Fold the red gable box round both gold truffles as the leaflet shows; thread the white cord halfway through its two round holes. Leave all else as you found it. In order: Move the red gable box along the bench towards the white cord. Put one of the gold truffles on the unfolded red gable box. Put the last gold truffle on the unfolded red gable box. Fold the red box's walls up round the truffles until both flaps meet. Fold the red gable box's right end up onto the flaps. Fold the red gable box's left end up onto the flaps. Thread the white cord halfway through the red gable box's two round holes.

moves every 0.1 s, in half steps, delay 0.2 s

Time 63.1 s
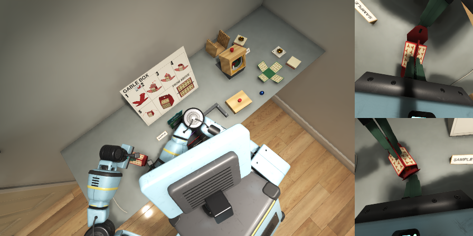C574 R443739257445572542561500579000e506683301 L427733261518598496474500404003e415679186

hold
R499500503
L501502502
R498500501
R494500501 L501500502
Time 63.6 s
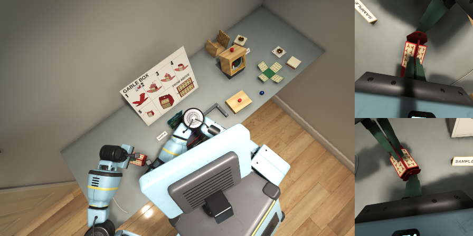C574 R443738257445572542561500579000e506683301 L427733261518598496474500404003e415679186

R488500502
R484500504
R484500504
R490500503
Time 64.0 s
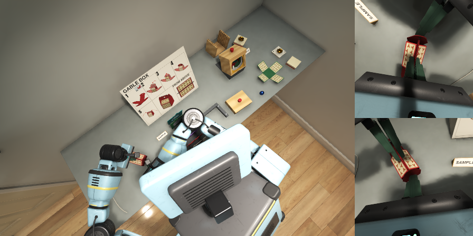C574 R441738258445572542561500579000e506683301 L427732261518598496474500404003e416679186

hold
hold
R506500499 L500498500500496500500
R514500497 L499494503500488500500
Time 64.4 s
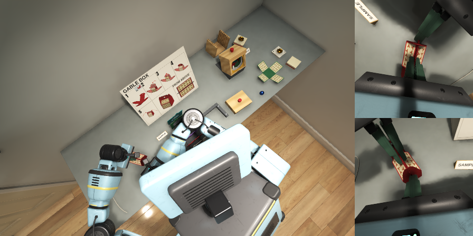C574 R439738258445572542561500579000e506684301 L427732261518598496474500404003e416679186

R520498494 L496490509498474501500
R520498494 L493488513498460501500
R520498496 L494488514501450502500
R520498494 L493490517501442502500e502486495
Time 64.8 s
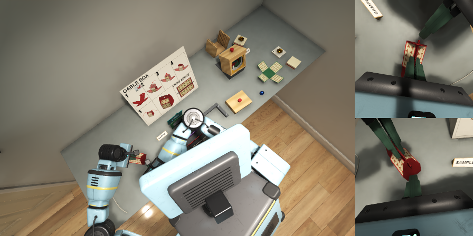C574 R442738257445572542561500579000e506684301 L427731262518598497488499401003e416678186

R520498494 L491490518500438500500e504482503
R520498494 L492490520500438500500e504482500
R517498498502496504500 L490490519499438503500
R513498500503494505500 L490490519499440503500
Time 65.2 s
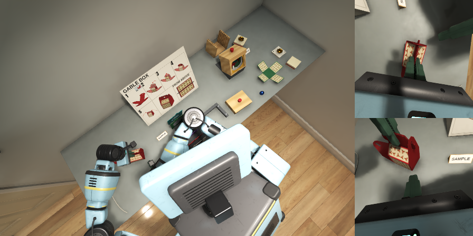C574 R447738256445572542561500579000e507683302 L425728266517598505532500405003e416675186

R510498502504492507500 L490490519501440502500
R508496502505488509500 L489490517500438500500
R506496503506486511500 L491492516500438500500e507480505
R506498503506486511500 L491492516498438501500
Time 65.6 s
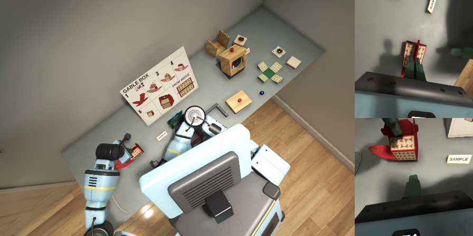C574 R449737256439568541556501583000e508683304 L423726270512599512571500429003e417673186

R502498499505488509500e506488506 L491488516498438501500
R494500494504490507500 L491490516500438500500
R484502486504492507500 L490490515500438500500e511480512
R477504483504492507500 L488490515500438500500e513478516
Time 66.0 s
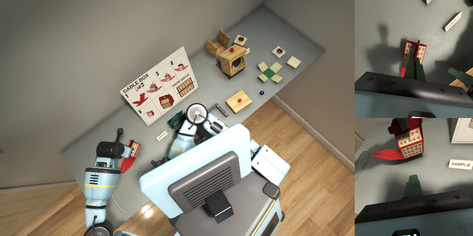C574 R450737256431562537548501588000e510681306 L421724274505599515595500470003e419669188

R474504480501492506500 L489490517498438501500e516480517
R472504481501494506500 L491492516498440501500e516484521
R471506479501494506500 L492490515500442500500e515486524
R472506481502494504500 L491490514500446500500e515488519
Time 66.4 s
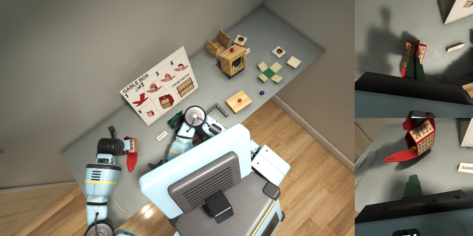C574 R445737252426558534543502590000e508681304 L419722278498599515599500517003e422665191

R472504485502494504500 L493494508500458500500e511490517
R471500493500494504500 L496496505500474500500
R472496508500496504500 L499498503500488500500
R472488524
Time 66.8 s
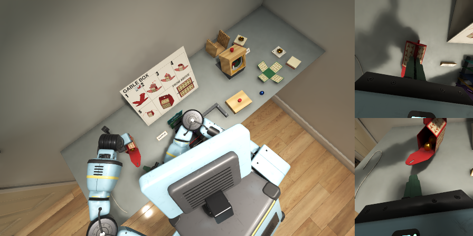C574 R438738249422555531539502592000e506683300 L417720280493599513586500550003e425662196

R470472538
R470458545
R468456551e526470527 L500498500
R468460551e525474525
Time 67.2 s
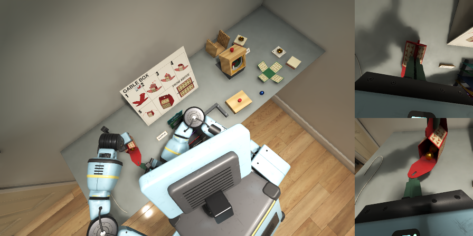C574 R432734255421553531537502593000e508682303 L417720280492599512585500553003e425662196

R471470547e519484519
R478484536
R488492520
hold
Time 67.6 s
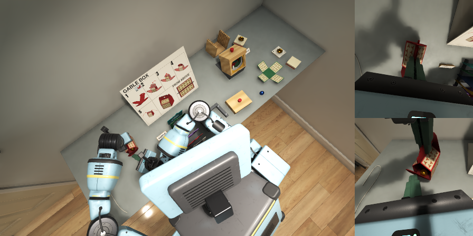C574 R426726266421553530537502593000e513677308 L417720280493599512585500553003e425662196

hold
hold
R495502507
R490502515
R489502517
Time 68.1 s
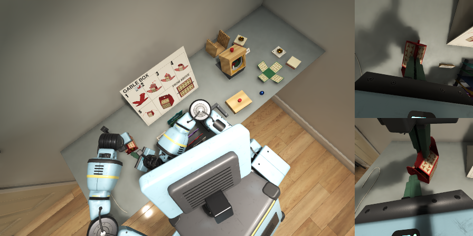C574 R425726267421553530537503593000e514677309 L417720280493599512585500553003e425662196

R491500516
R494500510
hold
hold
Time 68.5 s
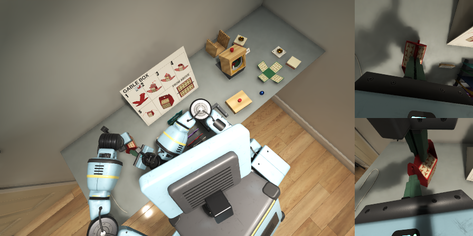C574 R423726271421553530537502593000e514678310 L417720280492599512585500553003e425662196

R515490494
R531480490e512476505 L499500498
R536474488 L496504488500506500500
R534478487 L492508472500514500500
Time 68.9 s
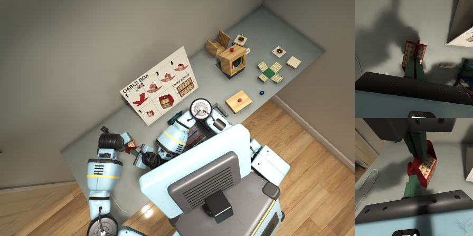C574 R423726271421553530537502593000e515677311 L417720280492599513585500553003e425662196

R520488491502500499500 L485514449502526499500
L478522428503538501500e467506420
L473526415503544501500
R500500500 L473526410503546501500
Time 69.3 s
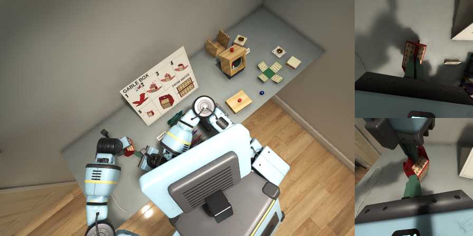C574 R430721268421553530537502593000e517673312 L415722274494599514590500543003e422663189

R500500500 L475528418502542499500
L481528433502536499500
L488526461500522500500e493514461
L495520482500508500500
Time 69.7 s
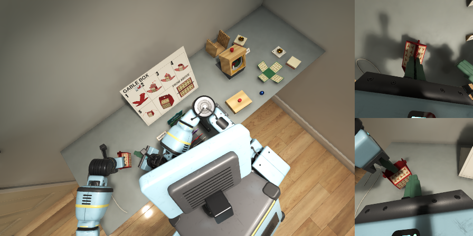C574 R430721268421553531537502593000e517673312 L409728256498598518599500511003e415668169

L500510496500502500500
L499506498500500500517
hold
L500502500
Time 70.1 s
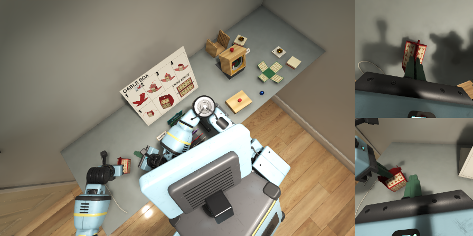C574 R430721268421553531537502593000e517672312 L407732250500598518600500501003e414670163

hold
L500496500
L500484500
L497468499500500500504
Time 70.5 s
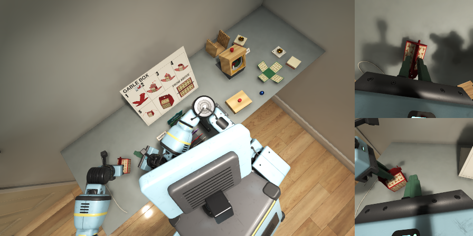C574 R430721268421553531537502593000e517672312 L407732250500598518600500501020e413671163

L489458488497494499500
L476456472496486500505
L458480450495476498500e504490469
L442508433492466498500e502500461
